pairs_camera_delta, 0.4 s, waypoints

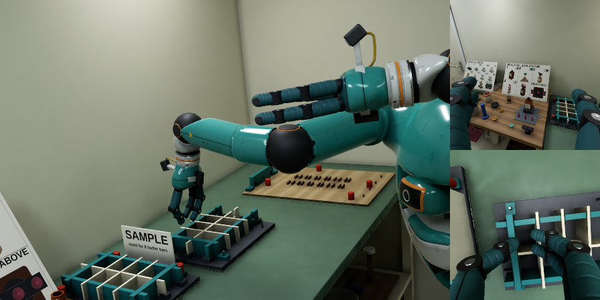R -98 164 1371, -6 92 39, 57 -29 77, 15, tips 0 -17 145, 12 16 147, -12 16 147. L 66 -64 742, -96 12 25, 22 -19 96, 126, tips 0 75 145, 12 -74 147, -12 -74 147. Base. Camera 1394, -11 -96 -25

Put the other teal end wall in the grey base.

R: position x=+60 y=-47 z=+126 rotation rx=-3.6 ry=+17.8 rz=+14.0 grip=+1 thumb thumb_x=+0 thumb_y=+0 thumb_z=+0 index index_x=+0 index_y=+0 index_z=+0 middle middle_x=+0 middle_y=+0 middle_z=+0 | L: position x=+0 y=+0 z=+0 | base forward=+0 left=+0 turn_left=+0.0
